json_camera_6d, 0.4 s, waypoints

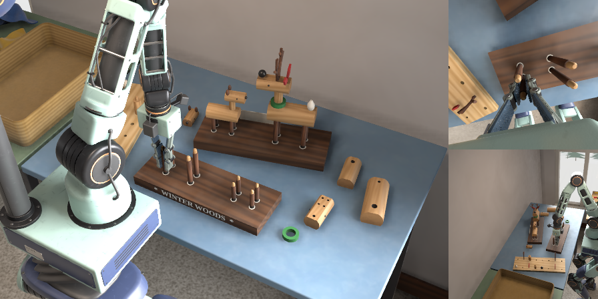R -161 32 1640, 2 74 68, 87 32 -37, 13. Base. Camera 1208, -2 -73 -68
{"arm": {"position": [-0.161, 0.032, 1.640], "rotation": [0.494, -0.596, 0.633, 0.869, 0.323, -0.374], "gripper": 0.013}, "base": [0.000, 0.000, 0.000]}

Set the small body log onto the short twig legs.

{"arm": {"position": [-0.161, 0.032, 1.640], "rotation": [0.500, -0.593, 0.631, 0.866, 0.329, -0.378], "gripper": 0.030}, "base": [0.000, 0.000, 0.000]}
